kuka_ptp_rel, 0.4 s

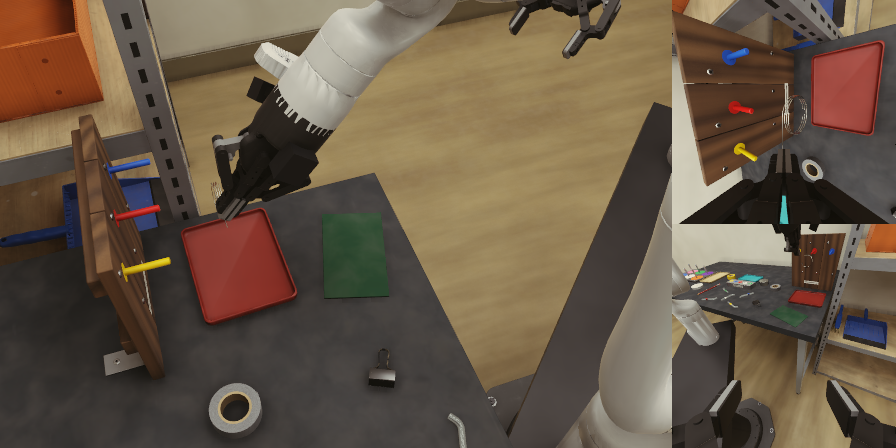R joints -10 3 0 135 -68 64 128, 350 -122 1038, 19 81 -56, 96 -27 -6, 85. L joints 53 14 47 106 32 47 13, 541 376 1058, 41 49 -77, -52 -57 -64, 0. Camera 194 724 1607, 33 -53 -78, -86 -51 -1

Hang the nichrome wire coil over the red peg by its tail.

L: PTP_REL {A1 -5.97, A2 1.51, A3 -0.92, A4 -3.60, A5 -3.42, A6 -1.17, A7 6.61}
